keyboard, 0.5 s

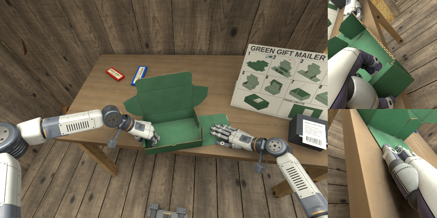R 224 782 348, -23 95 20, -76 -31 58, 34, tips 55 104 74, 25 148 92, 3 158 95, -19 149 93, -41 123 85. L -139 704 346, 4 100 1, -99 4 9, 28, tips 15 -23 124, 24 -65 125, 6 -66 125, -10 -40 66, -21 -39 60. Base. Camera 1533, -8 80 60, 100 10 0

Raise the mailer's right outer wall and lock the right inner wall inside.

R> a10 s83 k1 e12 x16 thumb -1 0 1 index 1 -3 3 middle 1 -4 4 ring 1 -2 3 little 0 1 -3 L> d3 f1 s5 x12 thumb 0 -3 -1
